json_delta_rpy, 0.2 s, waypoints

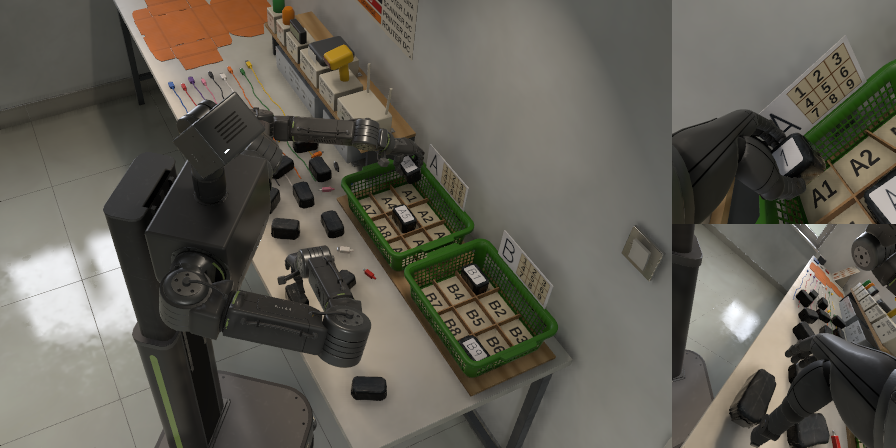R 177 144 904, -3 -2 -100, -57 82 0, 81, tips 12 -12 103, 18 90 103, 4 91 105, -10 92 102, -24 89 85. L 386 576 956, 21 10 -97, -77 -59 -23, 42, tips 12 -11 104, 18 -65 105, 4 -66 105, -10 -66 102, -22 -64 92. Base. Camera 543 -971 2370, -16 66 -73, 97 25 1

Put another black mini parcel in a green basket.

{"right": {"position": {"x": -6.6, "y": 2.8, "z": -5.2}, "rotation": {"roll": 1.1, "pitch": -1.3, "yaw": 4.0}, "thumb": {"thumb_x": 0.0, "thumb_y": -0.1, "thumb_z": 0.4}, "index": {"index_x": 0.0, "index_y": -0.1, "index_z": 0.0}, "ring": {"ring_x": 0.3, "ring_y": 0.5, "ring_z": -0.6}, "little": {"little_x": 0.2, "little_y": -0.7, "little_z": -0.1}}, "left": {"position": {"x": -7.5, "y": 15.6, "z": -1.2}, "rotation": {"roll": 1.4, "pitch": 1.7, "yaw": 3.0}, "grip": 0.34, "thumb": {"thumb_x": -1.0, "thumb_y": -19.4, "thumb_z": -3.2}, "index": {"index_x": -0.2, "index_y": 9.4, "index_z": -1.3}, "middle": {"middle_x": -0.6, "middle_y": 5.1, "middle_z": -1.0}, "ring": {"ring_x": -0.2, "ring_y": 2.0, "ring_z": 0.2}, "little": {"little_x": -0.3, "little_y": 1.5, "little_z": 0.1}}, "base": {"forward": 0.0, "left": -0.1, "turn_left": 0.0}}
